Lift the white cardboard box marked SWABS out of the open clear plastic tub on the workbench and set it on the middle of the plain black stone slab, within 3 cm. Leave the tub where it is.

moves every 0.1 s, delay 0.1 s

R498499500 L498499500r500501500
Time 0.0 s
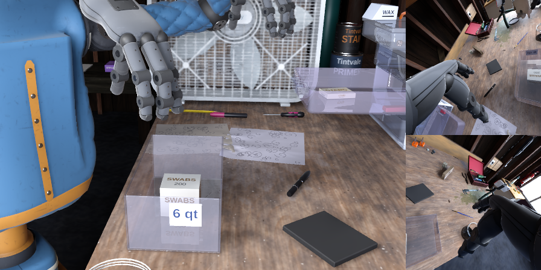C522 R481542390500600500567500426096t517487622i529606624m506607625r482607621e399501364 L526531474500600500433500574096t517513622i529394623m506393625r482393621e506532552

L493503494500502500500t500496501i500504501m500505500r500505500
L485511485500506500500
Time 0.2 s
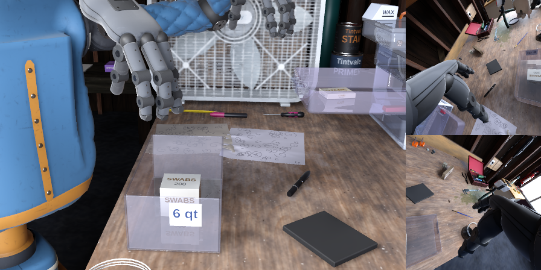C522 R481542390500600500567500426096t517487622i529606624m506607625r482607621e399501364 L525532473500600500434500575096t517512622i529395624m506394625r482395621e506532552

L479517477500509500500i500504501m500505500r500504500
L474522471500512500500t500498501m500502500
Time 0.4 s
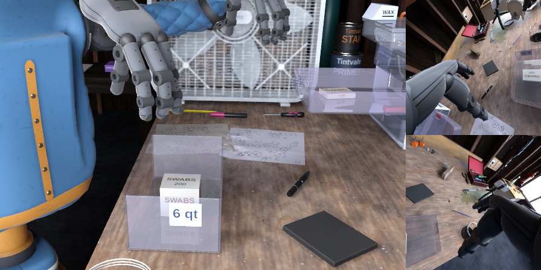C522 R481542390500600500567500426096t517487622i529606624m506607625r482607621e399501364 L522535469500600500438500578095t517509623i529398625m506397625r482398621e506532552

L471524468500515500500
L471524468499517500500
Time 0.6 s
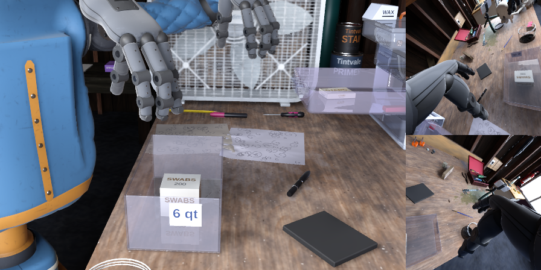C522 R481542390500600500567500426096t517487622i529606624m506607625r482607621e399501364 L515541461500600501449499586093t517508623i529399625m506399625r483399621e506527551

L472524469499517500500
L472524469499517500500
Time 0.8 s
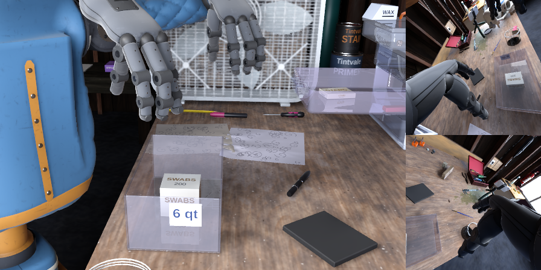C522 R481542390500600500567500426096t517487622i529606624m506607625r482607621e399501364 L511546455500600501458499591092t517508623i529399625m506399625r483399621e506525551

L472523469499517500500
L472523469499518500500e505467477
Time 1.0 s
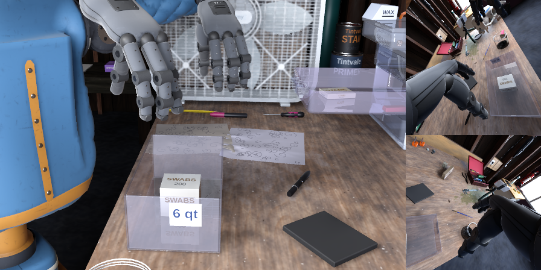C522 R481542390500600500567500426096t517487622i529606624m506607625r482607621e399501364 L503553447500600501473499596092t517508624i529399625m506399625r483399621e505512547

L473526469499517500500
L475531471499516500500
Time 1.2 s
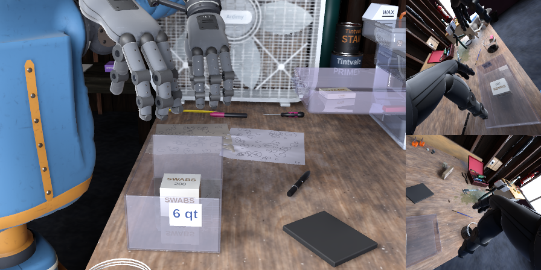C522 R481541390500600500567500426096t517487622i529606624m506607625r482607621e399501364 L499557442500600501483499599092t517508624i529399625m506399625r483399621e506509544

L479534476499515500500
L483536482498513501500
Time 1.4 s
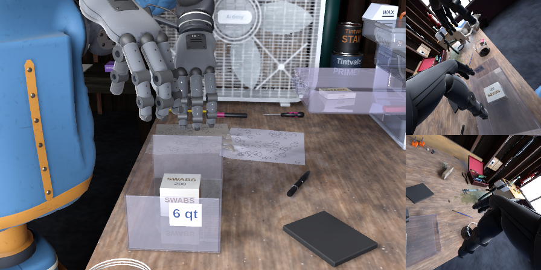C522 R481542390500600500567500426096t517487622i529606624m506607625r482607621e399501364 L493567435501600501497499600092t517508624i529399625m506399625r483399621e509501532

L488535488498509501500
L493532493499504500500
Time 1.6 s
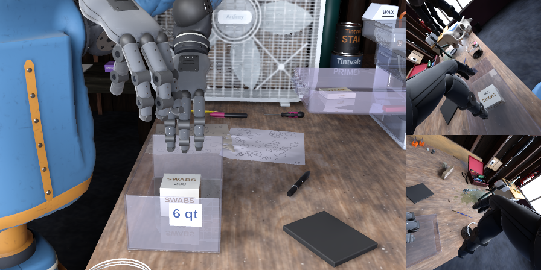C522 R481542390500600500567500426096t517487622i529606624m506607625r482607621e399501364 L491575432500600500505500600092t517508624i529399625m506399625r483399621e511501527

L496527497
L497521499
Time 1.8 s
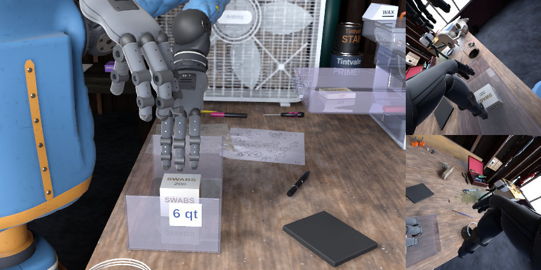C522 R481542390500600500567500426096t517487622i529606624m506607625r482607621e399501364 L490581431500600500506500600092t517508624i529399625m506399625r483399621e513502523

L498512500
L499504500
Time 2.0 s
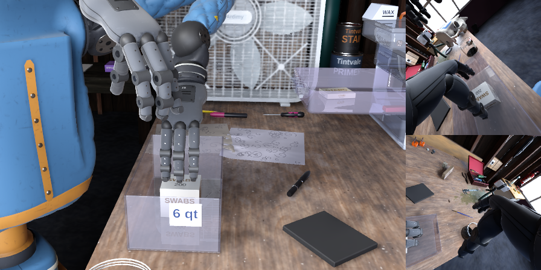C522 R481542390500600500567500426096t517487622i529606624m506607625r482607621e399501364 L490584431500600500506500600092t517508624i529399625m506399625r483399621e514503522

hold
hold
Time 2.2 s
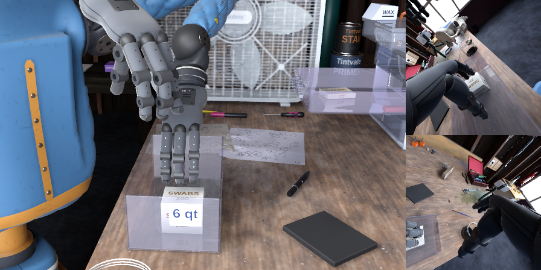C522 R481542390500600500567500426096t517487622i529606624m506607625r482607621e399501364 L490585431500600500506500600092t517508624i529399625m506399625r483399621e514504522

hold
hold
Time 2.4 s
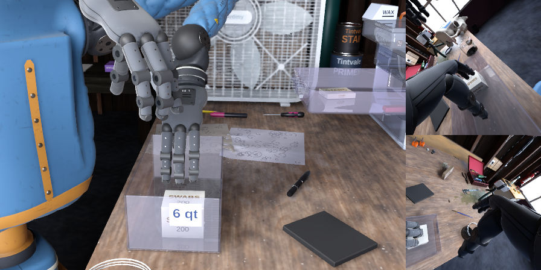C522 R481542390500600500567500426096t517487622i529606624m506607625r482607621e399501364 L490585431500600500506500600092t517508624i529399625m506399625r483399621e514504522

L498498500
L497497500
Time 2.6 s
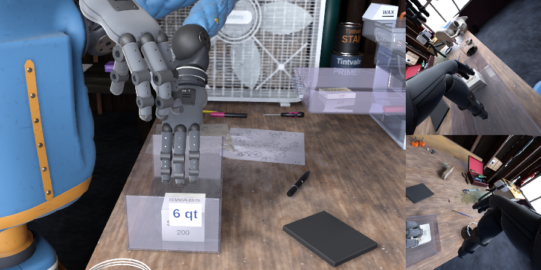C522 R481542390500600500567500426096t517487622i529606624m506607625r482607621e399501364 L490585431500600500505500600092t517508624i529399625m506399625r483399621e514504522

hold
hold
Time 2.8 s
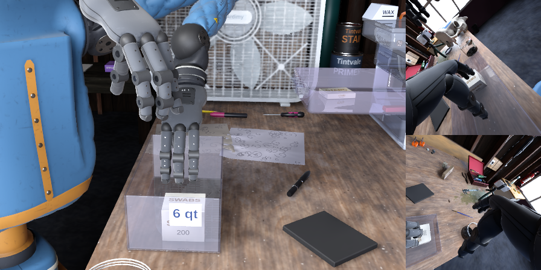C522 R481542390500600500567500426096t517487622i529606624m506607625r482607621e399501364 L490584431500600500505500600092t517508624i529399625m506399625r483399621e514503522

L499500499
L504503491
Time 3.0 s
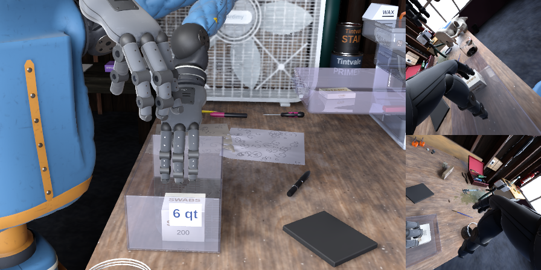C522 R481542390500600500567500426096t517487622i529606624m506607625r482607621e399501364 L490585431500600500505500600092t517508624i529399625m506399625r483399621e514503522

L509507483500499500500
L510510482
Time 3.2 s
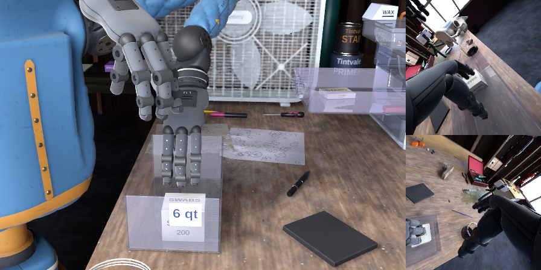C522 R481542390500600500567500426096t517487622i529606624m506607625r482607621e399501364 L491586428500600500505500600092t517508624i529399625m506399625r483399621e515503519

L507511485
L503510492
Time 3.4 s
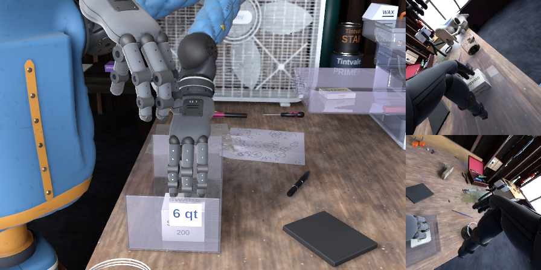C522 R481542390500600500567500426096t517487622i529606624m506607625r482607621e399501364 L494589423500600500505500600092t517508624i529399625m506399625r483399621e516503512

R498498501 L500508499
L499504505
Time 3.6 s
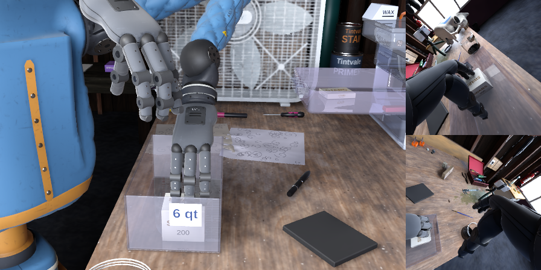C522 R481542390500600500567500426096t517487622i529606624m506607625r482607621e399501364 L494591423500600499505501600092t517508624i529399625m506399624r483399621e517505512

L499503510
L499502512
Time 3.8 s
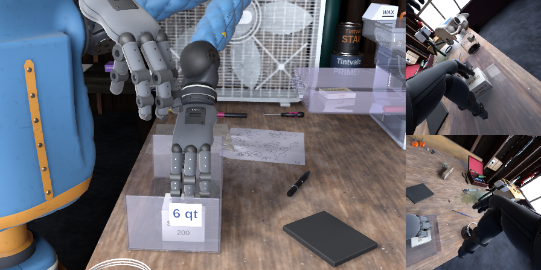C522 R481541390500600500567500426096t517487622i529606624m506607625r482607621e399501364 L494591424500600499505501600094t517508624i529399625m506396624r483399621e517505512

L499502512m500504501
L499501512m500505501
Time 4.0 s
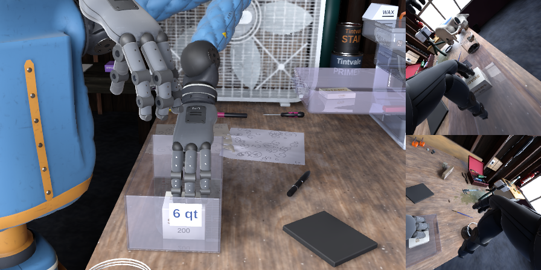C522 R481542390500600500567500426096t517487622i529606624m506607625r482607621e399501364 L495591426500600498505502600094t517508624i529399625m506395624r483399621e517506515

L499501513m500506501
L499501513m500506501
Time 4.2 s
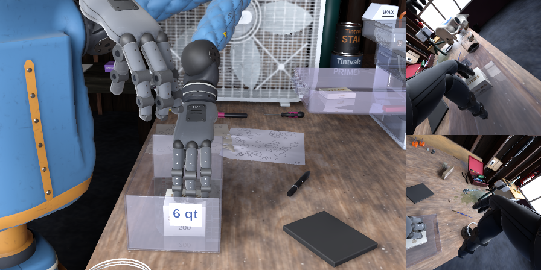C522 R481542390500600500567500426096t517487622i529606624m506607625r482607621e399501364 L495591429500600498505502600094t517508624i529399625m506396624r483399621e516507519

L499501511m500507502e499504508
L498495505
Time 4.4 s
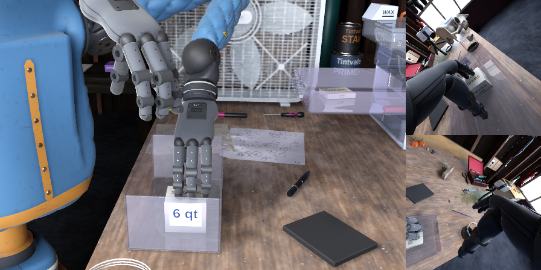C522 R481542390500600500567500426096t517487622i529606624m506607625r482607621e399501364 L495591430500600498505502600093t517508624i529399625m506397624r483399621e516507521

L497490498
L495490488m500501500
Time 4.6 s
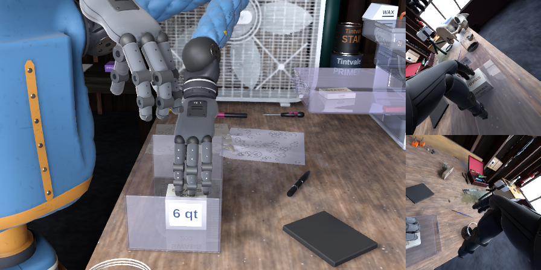C522 R481542390500600500567500426096t517487622i529606624m506607625r482607621e399501364 L495590431500600499505501600091t517508624i529399625m506402625r483399621e516508523

L493492480501500499500m500497499
L493495479
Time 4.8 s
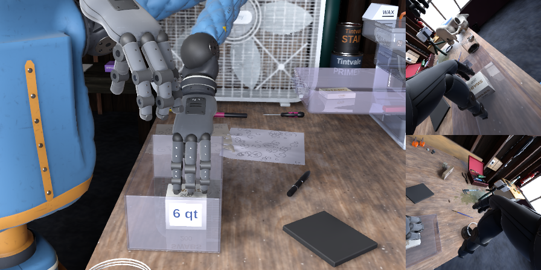C522 R481541390500600500567500426096t517487622i529606624m506607625r482607621e399501364 L494588428500600500505500600090t517508624i529399625m506402625r483399621e515505520

L495496483
L497497491
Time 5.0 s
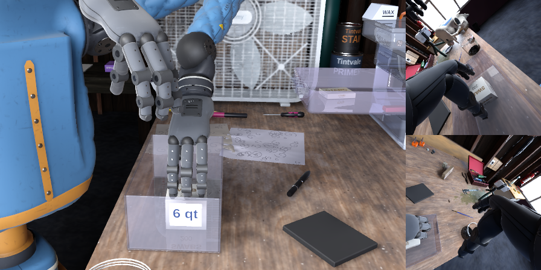C522 R481542390500600500567500426096t517487622i529606624m506607625r482607621e399501364 L493588423500600500505500600092t517508624i529399625m506400625r483399621e516503513

hold
L498498501
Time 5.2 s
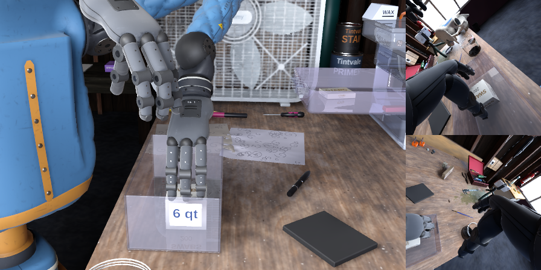C522 R481542390500600500567500426096t517487622i529606624m506607625r482607621e399501364 L493587422500600500505500600092t517508624i529399625m506399625r483399621e516502511

hold
L498501500t500497500i500503500m500502500r500503500
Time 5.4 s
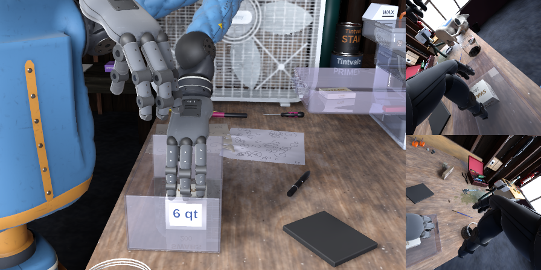C522 R481541390500600500567500426096t517487622i529606624m506607625r482607621e399501364 L493587422500600500505500600092t517508624i529399625m506399625r483399621e516502511

L499509499500498500500t500497501i500501500m500501500r500504500
L499518499500496500500t500493501i500503500m500502500r501506500
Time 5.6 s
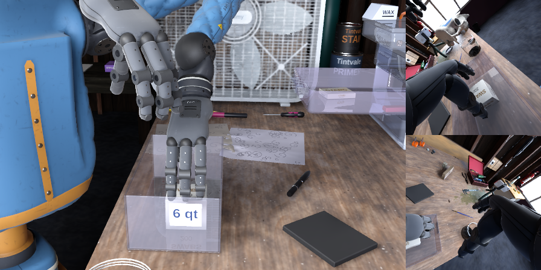C522 R481541390500600500567500426096t517487622i529606624m506607625r482607621e399501364 L493588422500600500504500600089t517506624i528401625m506400625r483400621e516502511

L499522500t500496500i500504500m500504500r500504500
L499521500t500495499i499507500m500507500r501507500
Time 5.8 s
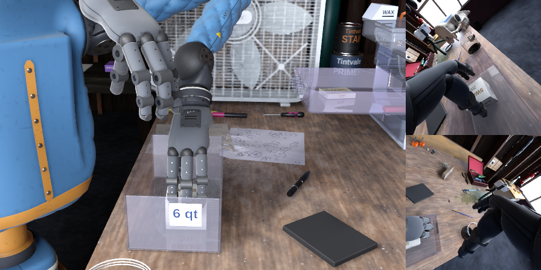C522 R481542390500600500567500426096t517487622i529606624m506607625r482607621e399501364 L493593421500600500501500600084t517502625i528402625m506401625r483404621e517505509

L499517500t500492499i499510500m500512500r501511500
L498513500t499491500i499511500m500512500r501512500
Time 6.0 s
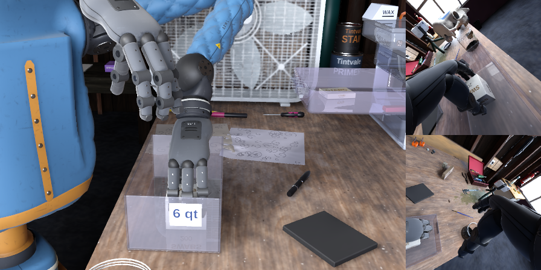C522 R481542390500600500567500426096t517487622i529606624m506607625r482607621e399501364 L493598421500600500501500600077t517500624i528407625m506406625r483408621e519509508

L498506500t499489500i499511500m500512500r501512500
L499501500t500489500i499511500m500512500r501510500
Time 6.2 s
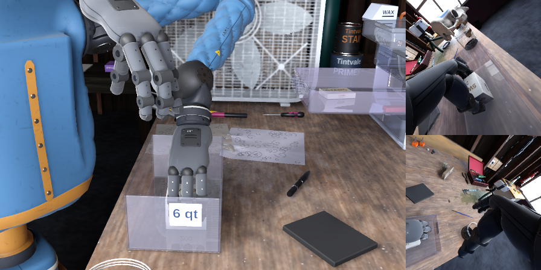C522 R481542390500600500567500426096t517487622i529606624m506607625r482607621e399501364 L493600421500600500501500600063t517493624i527414625m506414625r484416621e520512507

Lt500496500i499505500m500505500r500501500
Lt500500499i500500499m500499500r500501500
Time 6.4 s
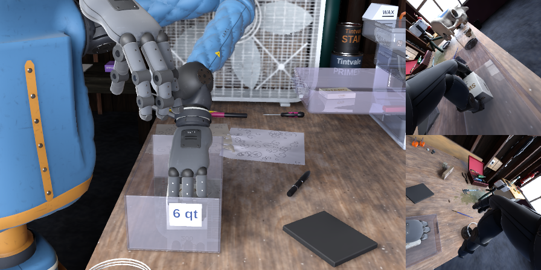C522 R481542390500600500567500426096t517487622i529606624m506607625r482607621e399501364 L493600421500600500501500600056t517492624i527419625m506419625r484420621e520512507

L498497501t500493500i500501500m500499500
L498487500t501488499i500504499m500502499r500502500
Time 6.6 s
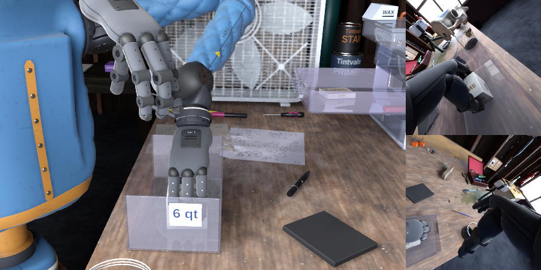C522 R481542390500600500567500426096t517487622i529606624m506607625r482607621e399501364 L493600421500600500501500600058t517492624i527418625m506418625r484419621e520512507

L499475500t501487500i500506500m500504499
L498462500t500486499i499509499m500506499
